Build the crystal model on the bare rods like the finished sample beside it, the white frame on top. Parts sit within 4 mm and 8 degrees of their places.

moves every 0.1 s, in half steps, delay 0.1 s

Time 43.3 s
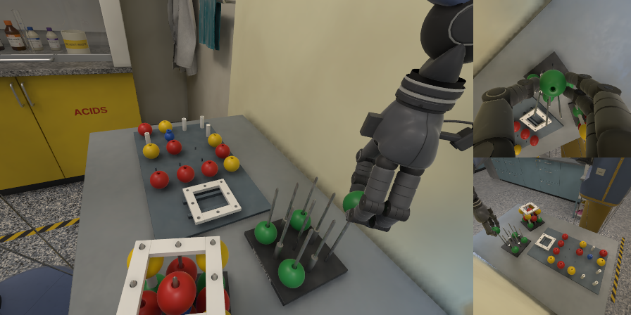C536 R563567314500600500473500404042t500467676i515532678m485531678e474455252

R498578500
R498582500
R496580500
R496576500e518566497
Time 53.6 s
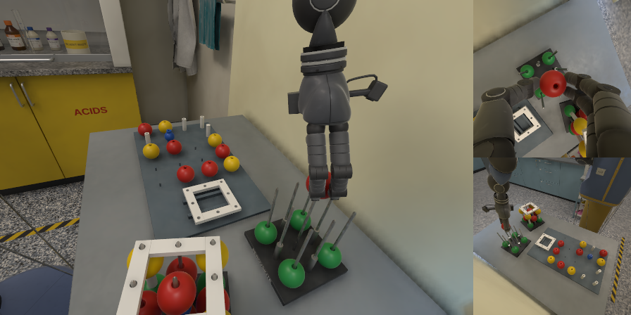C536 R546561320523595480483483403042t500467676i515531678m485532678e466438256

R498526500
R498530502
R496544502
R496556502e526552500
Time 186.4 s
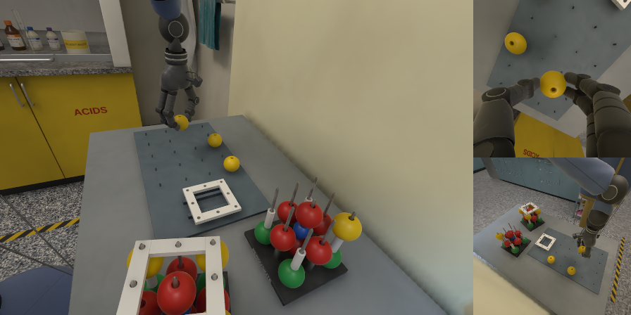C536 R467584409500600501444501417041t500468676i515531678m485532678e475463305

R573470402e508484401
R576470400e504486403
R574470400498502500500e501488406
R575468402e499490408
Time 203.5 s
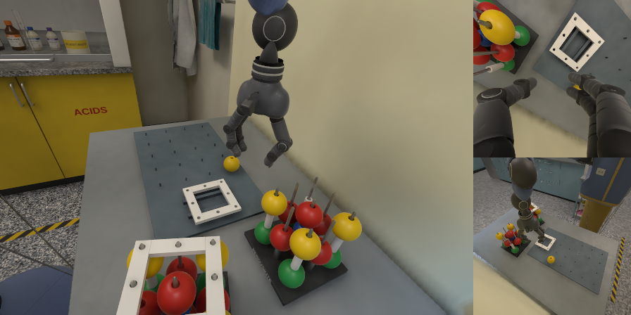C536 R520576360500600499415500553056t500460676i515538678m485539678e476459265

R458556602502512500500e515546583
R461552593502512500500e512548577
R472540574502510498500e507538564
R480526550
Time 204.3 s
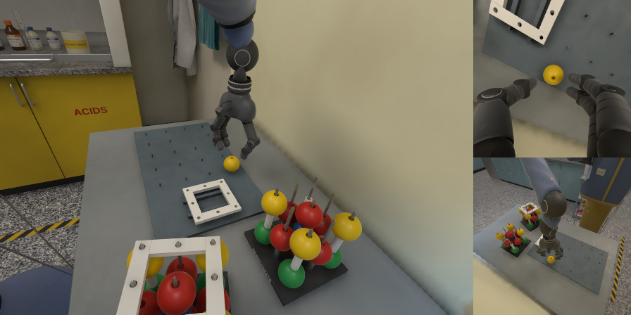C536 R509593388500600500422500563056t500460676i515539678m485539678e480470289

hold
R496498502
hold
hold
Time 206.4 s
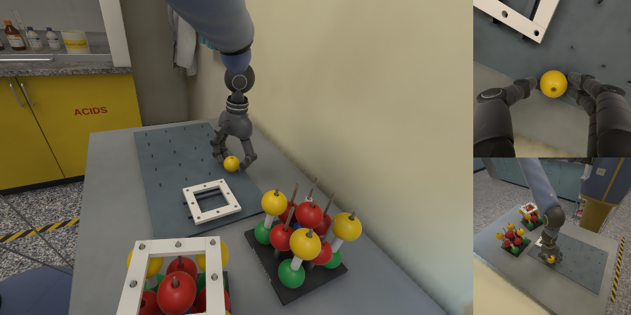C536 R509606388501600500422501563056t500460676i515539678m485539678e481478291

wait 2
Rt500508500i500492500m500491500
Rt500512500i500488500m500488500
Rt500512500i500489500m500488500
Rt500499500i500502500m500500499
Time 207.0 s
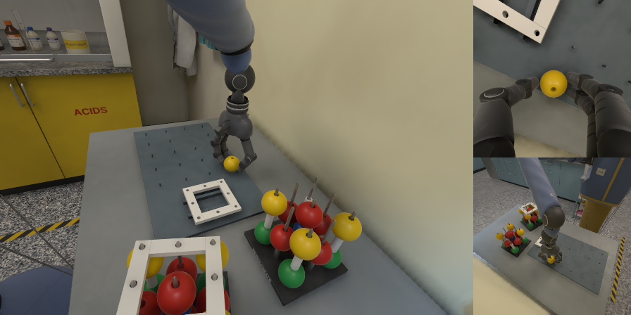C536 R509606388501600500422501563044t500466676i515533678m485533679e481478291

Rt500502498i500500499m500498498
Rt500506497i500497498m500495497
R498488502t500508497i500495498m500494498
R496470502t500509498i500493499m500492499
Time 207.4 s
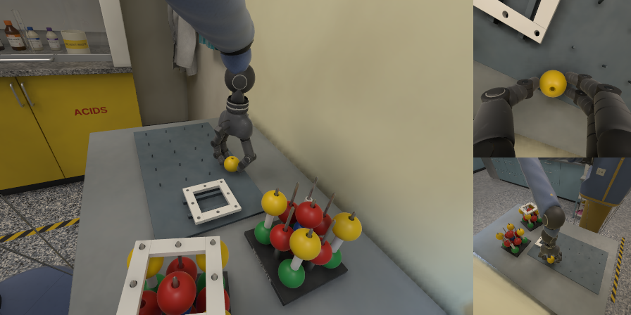C536 R509606388501600500422501563043t500467676i515532678m485533678e481478291

R502444494
R513422481m500492499
R529412462e491452465
R549414440e492456452
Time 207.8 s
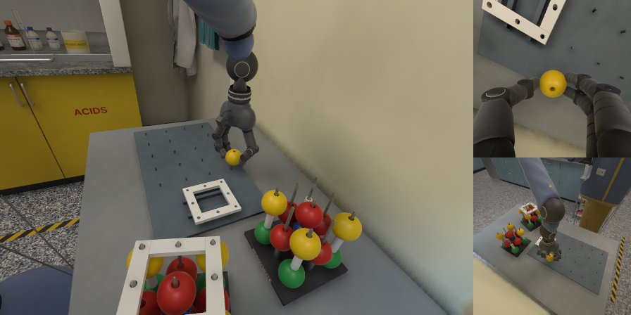C536 R511597387501600500423501563042t500467676i515531678m485532678e480473288

R562422425500502502500e492462444
R568430416e492466444
R568432416e490468451
R568430418e490474455
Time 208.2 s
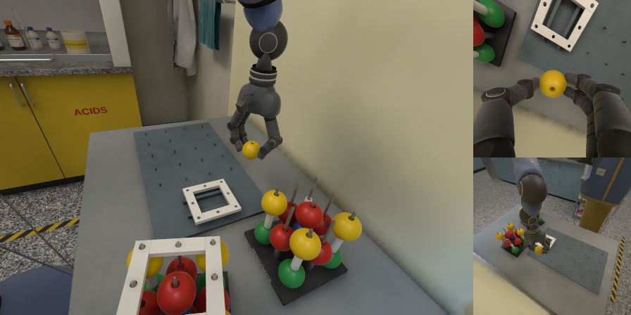C536 R523580372500600500423500564042t500467676i515531678m485532678e478463276

R568432418e489476461
R570436414e489476467
R568444414e490480471
R570452414500502498500e494488476
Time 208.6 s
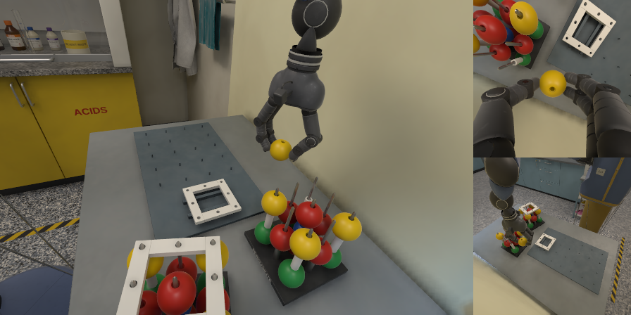C536 R538567354500600500423499564042t500467676i515531678m485532678e476456266

R560468427e499498486
R544484444e502504494
R526496468
R511498485
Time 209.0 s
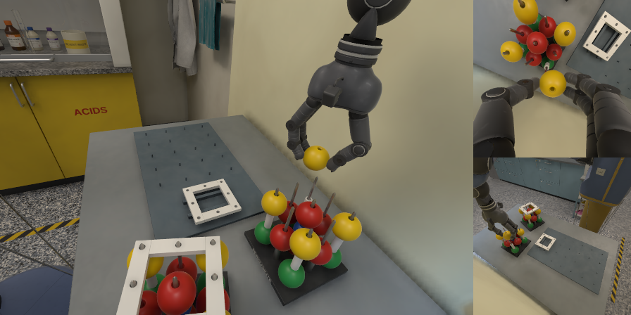C536 R551561338500600501423499564042t500467676i515531678m485532678e474454260

R502496496
R498496500
R498496500
hold
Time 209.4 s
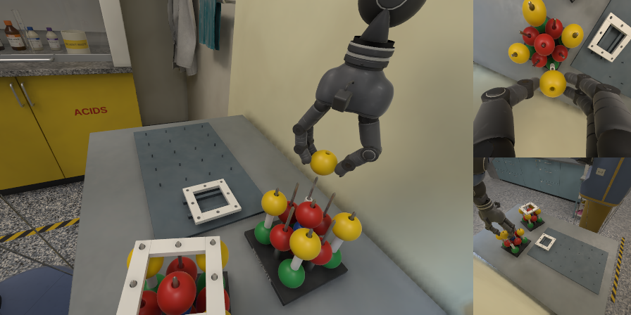C536 R553561336500600501423500564042t500467676i515531678m485532678e474454260

hold
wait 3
R494496502
hold
hold
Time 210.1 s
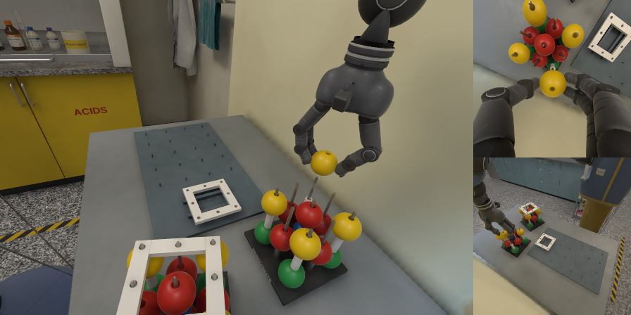C536 R553561336500600500423500564042t500467676i515531678m485532678e474454260

hold
R496506502494502500500
R496514502490502501500
R496520504
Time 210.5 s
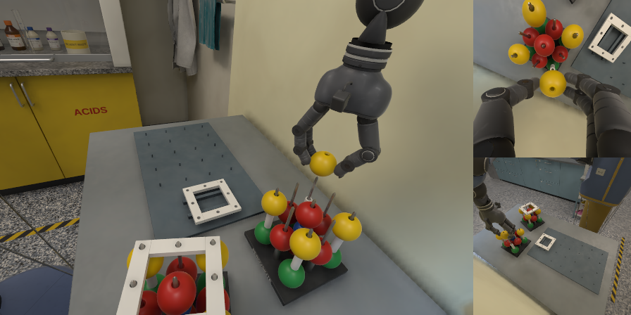C536 R553562336500600498424501565042t500467676i515531678m485532678e474454261

R496520500
R496530498
R496540500
R496552502
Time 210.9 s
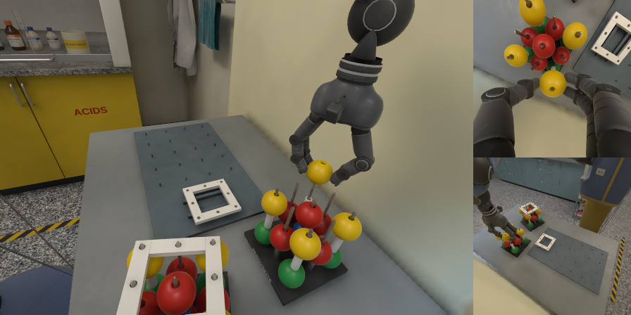C536 R553568336500600496424502565042t500467676i515531678m485532678e476457263

R496554504
R496546502
R496532500500500498500e509520509
R496514500
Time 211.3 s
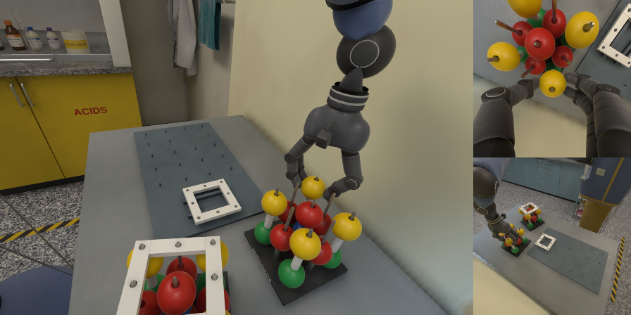C536 R553579336500600496424503565042t500467676i515531678m485532678e478463263

hold
hold
hold
Rt500507499i500496499m500495499
Rt500502500i500499500m500498500
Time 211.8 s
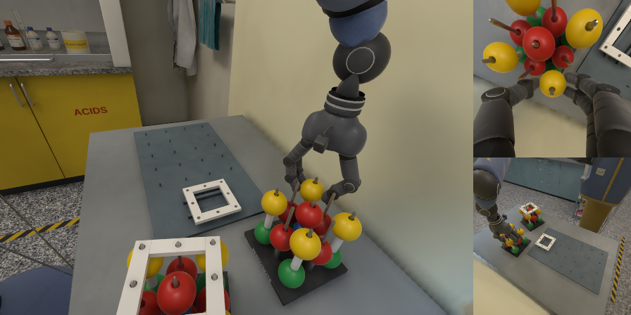C536 R553580336501600496424503565042t500467676i515531678m485532678e478463263

R496494500t500499500i500501500m500501500
R496488500t500498500i500502500m500502500
R498468502t500497500i500503500m500503500
R492446503t500496500i500505500m500504500
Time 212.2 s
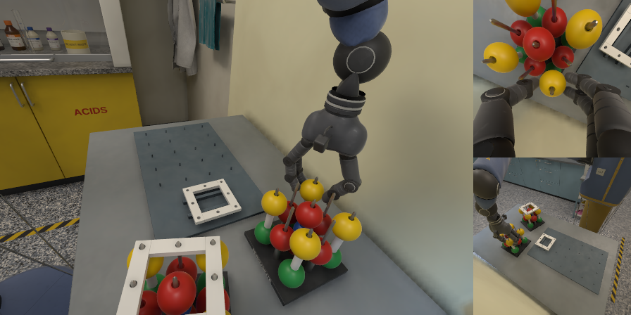C536 R553580336501600496424503565045t500465677i515532678m485534678e478463263

R467424509500506500500t500488500i500513500m500512500
R437418517502514500500t500481500i500520500m500519500e479446486
R404444526502520500500t500475500i500525500m500524500e476446476
R378476532502524500500t500474500i500527500m500526500e483470467
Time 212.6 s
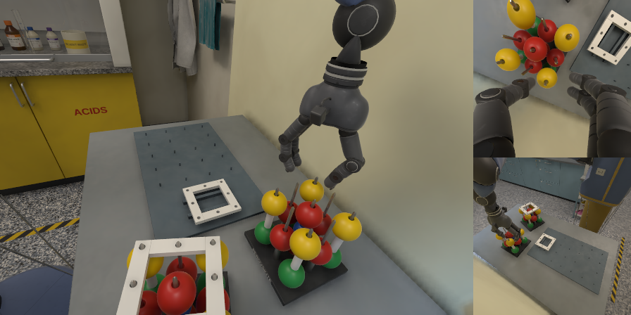C536 R547567337501600497427503568068t500454677i515544678m485545678e475455260

R368508534502528502500t500477500i500526500m500526500e495502462
R372526534502528502500t500484500e503520468
R380550533502526502500t500489499e510534477
R388570531504524502500m500503499e515544485
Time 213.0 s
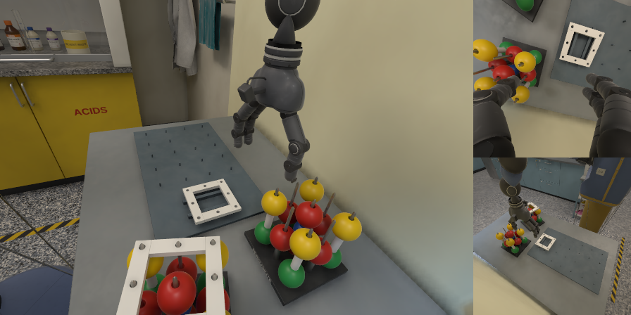C536 R521566344502600498441503581128t500424677i515575679m485575679e472451252

R404586526504520504500t500497500
R419590520502516504500t500500501
R443576515502512502500t500501500
R463554511
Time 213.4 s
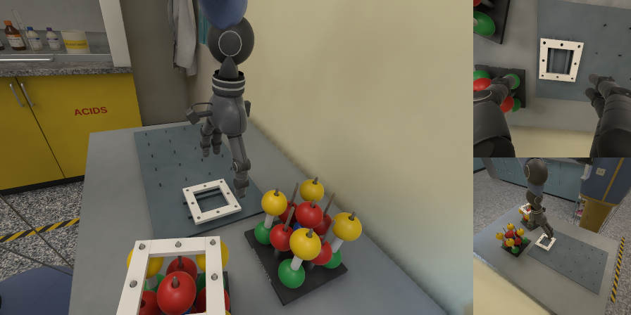C536 R501583349501600499454501589136t500419677i515578678m485578678e475460251

R478528506502504500500
R486512503e502506502
Re500500502
hold
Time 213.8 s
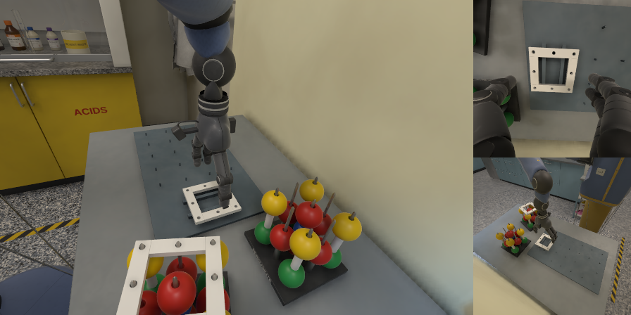C536 R496591351501600500458500591135t500420676i515578678m485578678e477465251

hold
hold
R496498502
R496498502
hold
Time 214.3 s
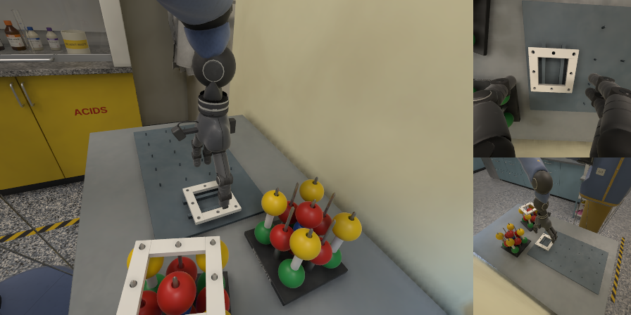C536 R496591351501600500458500591135t500420676i515578678m485578678e477465251

hold
hold
hold
R498498500
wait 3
R498520500
R496546500500498502500
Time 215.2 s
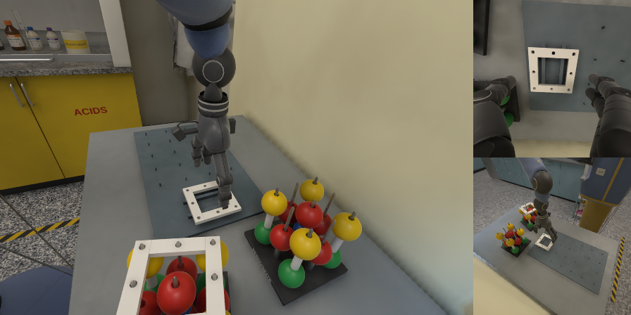C536 R496591351501600500458500591135t500420676i515578678m485578678e477465251

R496564500
R498564502
R498554500e511536511
R496540500e507524509
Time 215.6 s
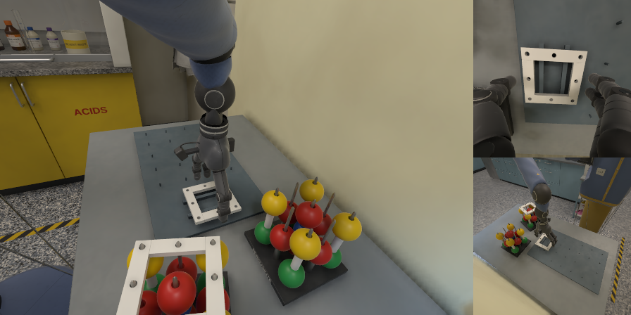C536 R496603351499600500457500590135t500420676i515578678m485578678e479473253

R496518502500500498500
hold
hold
hold
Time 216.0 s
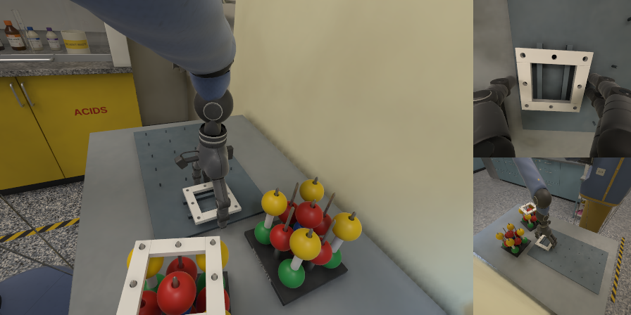C536 R496609351500600500457500590135t500420676i515578678m485578678e480475254

Rt500504500i500497500m500496500
Rt500512500i500489500m500488500
Rm500488500
Rt500509500i500490500m500495500
Rt500496501i500501500
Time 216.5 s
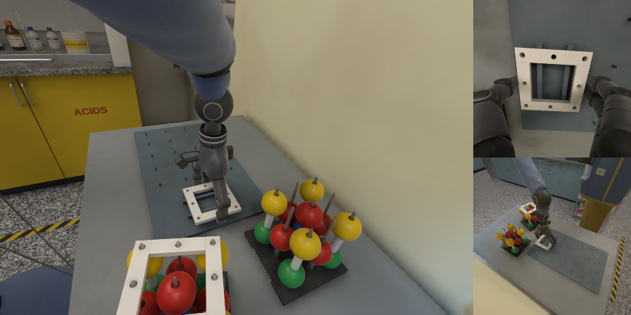C536 R496609351500600500457500590119t500428676i515570678m485570678e480475254

Rt500500502i500498501m500496501
Rt500505502i500495501m500493501
Rt500508501i500493501m500492501
R498496500t500510500i500491500m500490500
R498480500t500510500
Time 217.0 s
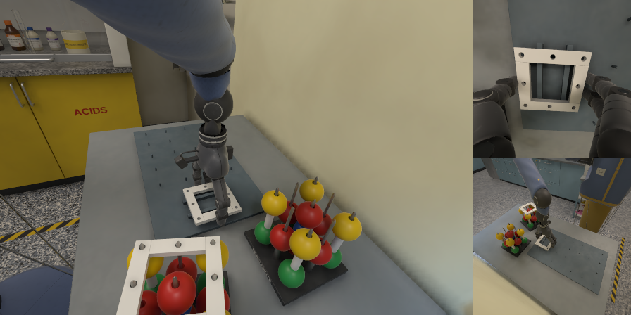C536 R496609351500600500457500590118t500427678i515568679m485568678e480475254

R498460500t500511500
R504432498t500511501
R511410493m500491501
R525392484e480444475
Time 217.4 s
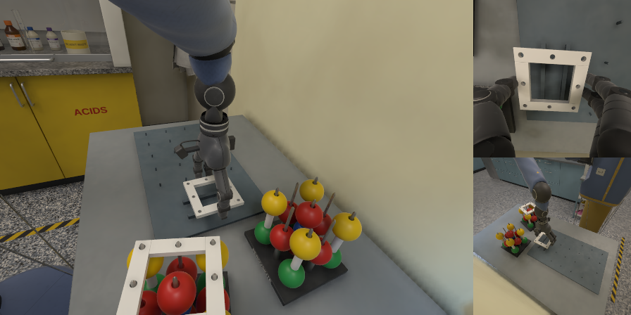C536 R497599350500600500457500590117t500427677i515567678m485567678e479471252

R538388475e476438474
R554390468
R563402461
R578420452
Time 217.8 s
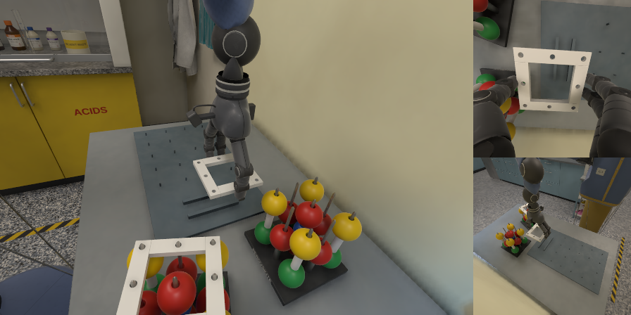C536 R507577344500600500457500590117t500427677i515567678m485567678e474459246

R588440445e489480483
R596462440e493490491
R602478440e498498496
R599494438e504510502
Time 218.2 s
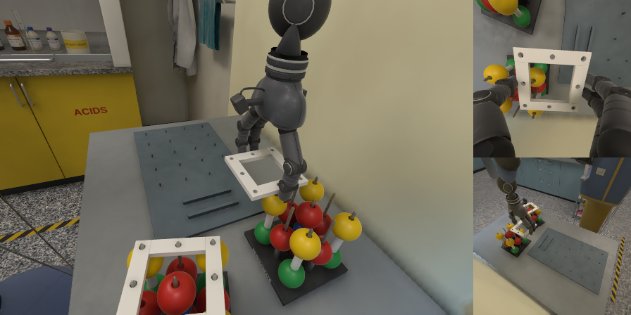C536 R523567334499600500457499590117t500427677i515567678m485567678e471454241

R592500443e506514506
R569502456e507514508
R546498472e507512509
R523496486e505508508
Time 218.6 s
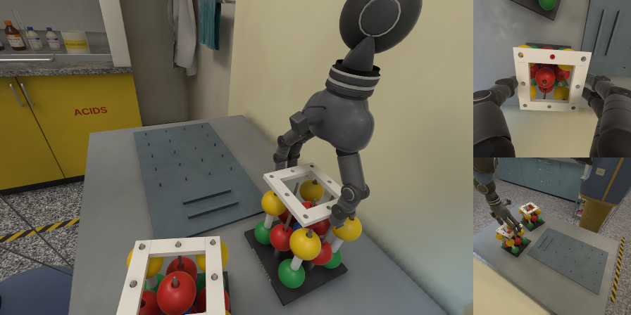C536 R543567322499600500457499590117t500427677i515567678m485567678e471456242

R510498495e505508508
R502498500500500498500e502506504
R498498500500500498500
hold
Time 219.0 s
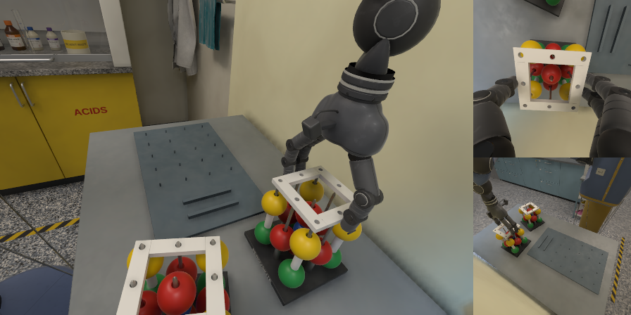C536 R547567319500600500457500590117t500427677i515567678m485567678e472456242

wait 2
R498498502
R498502502
R496506502
R496506504500502498500
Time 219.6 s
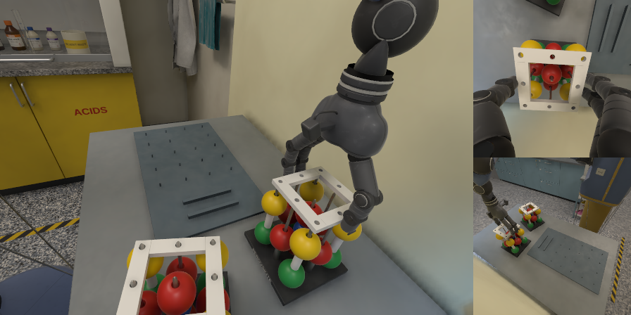C536 R547567319500600500457500590117t500427677i515567678m485567678e472456242

R496506504
R496506502
R498506500
R498506500
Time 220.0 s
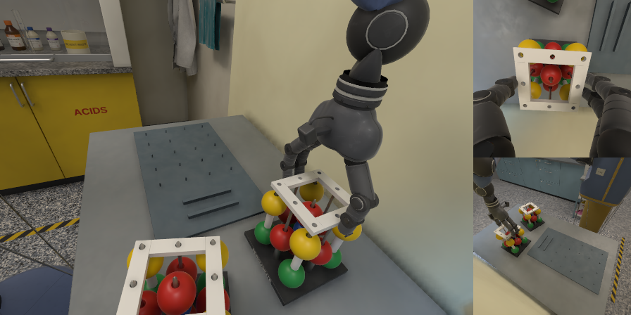C536 R547570320501600500457501591117t500427677i515567678m485567678e472457242

R496506502
R496506502
R498506502
R498506500
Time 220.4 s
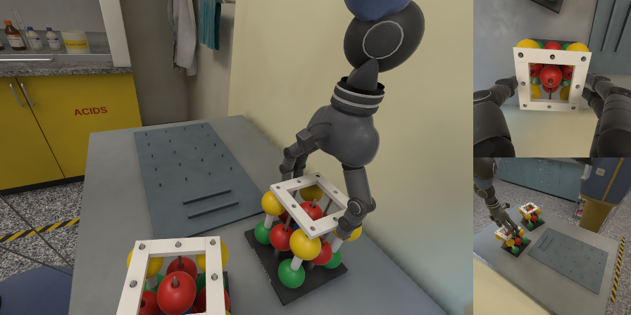C536 R547572320501600500457500590117t500427677i515567678m485567678e472459242

R496506500
R496506500
R496504500
hold
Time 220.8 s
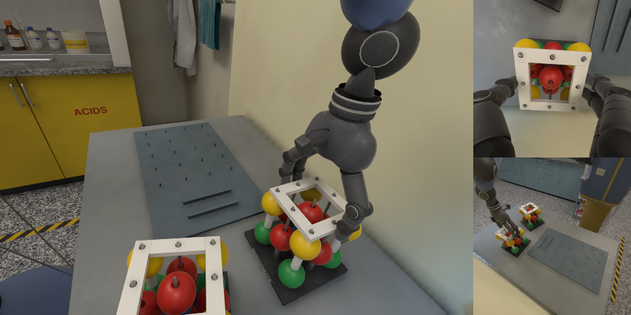C536 R547574320501600500457500590117t500427677i515567678m485567678e473460242

hold
Rt500506501i500496500m500496500
R498498502t500499500i500500501m500500501
R498496502t500498500i500501500m500501500
Rt500497500i500503500m500502500
R496494500t500497500i500504500m500504500
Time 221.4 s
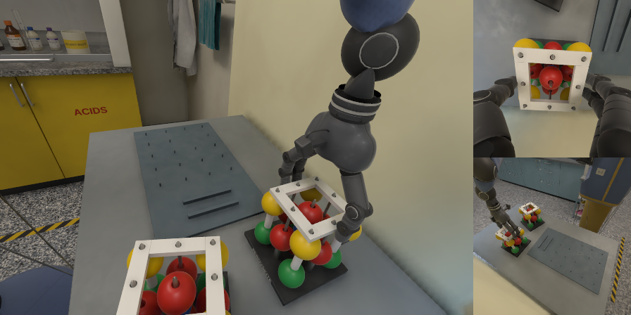C536 R547574320501600500457500591121t500425676i515568678m485568678e473460242

R496490500500500500500t500494500i500508500m500509500
R496478500t500491500i500513500m500513500
R498464502t500493500
R498444502m500506500e495476510
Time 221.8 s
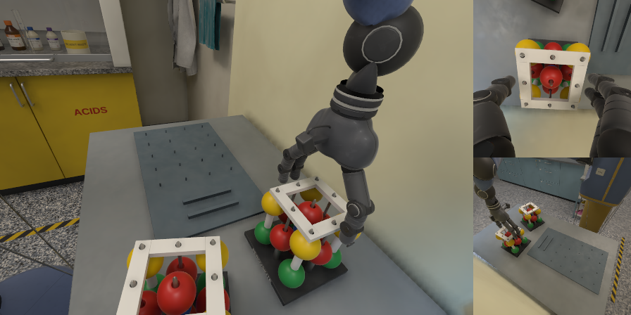C536 R547572320501600500457500591140t500417676i515580678m485580678e473459242

R496430502e491468511
R494426502e491468511
R496432502t500501500e493474515
R498450502e493476515
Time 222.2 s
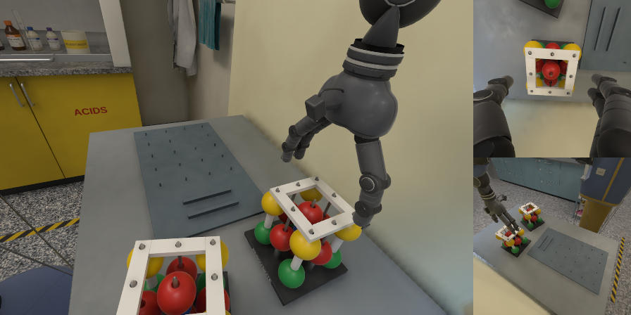C536 R547558320501600500457500590146t500415676i515583678m485583678e470452242

R498468500e493478517
R498482500e495482516
R496488500e497486514
R496492500
